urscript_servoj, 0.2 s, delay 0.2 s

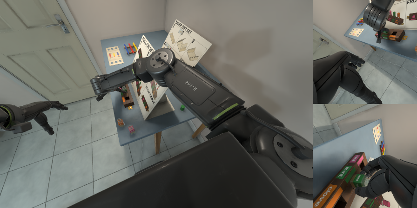R joints 91 -4 -118 64 56 -81 68, 612 -12 58, 0 -54 -84, 100 1 0, 26, tips 13 19 105, 20 58 105, 5 57 105, -9 36 47, -18 35 43. L joints 114 81 -108 137 72 -62 42, 422 242 191, 0 0 -100, -94 34 0, 81, tips 13 10 103, 18 -89 104, 3 -90 105, -11 -90 102, -24 -88 86. Torso joints 720. Base. Camera 121 -26 539, 53 -22 -82, -38 -92 0
servoj([1.5819, -0.0755, -2.0570, 1.1189, 0.9785, -1.4130, 1.1944]) # right
rq_move(174) # right
set_thumb([0.013, 0.019, 0.105]) # right
set_index([0.020, 0.058, 0.105]) # right
set_middle([0.005, 0.057, 0.105]) # right
set_ring([-0.009, 0.036, 0.047]) # right
set_little([-0.018, 0.035, 0.043]) # right
servoj([1.9823, 1.4112, -1.8909, 2.3916, 1.2626, -1.0743, 0.7316]) # left
rq_move(0) # left
set_thumb([0.013, 0.010, 0.103]) # left
set_index([0.018, -0.089, 0.104]) # left
set_middle([0.003, -0.090, 0.105]) # left
set_ring([-0.011, -0.090, 0.102]) # left
set_little([-0.024, -0.088, 0.086]) # left
set_torso([0.720])
set_base([0.000, 0.000, 0.0000])

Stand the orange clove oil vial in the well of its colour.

servoj([1.6897, -0.0718, -2.0851, 1.1696, 1.0784, -1.4157, 1.1883]) # right
rq_move(137) # right
set_thumb([0.013, 0.014, 0.105]) # right
set_index([0.020, 0.063, 0.105]) # right
set_middle([0.005, 0.063, 0.105]) # right
set_ring([-0.009, 0.034, 0.052]) # right
set_little([-0.018, 0.033, 0.049]) # right
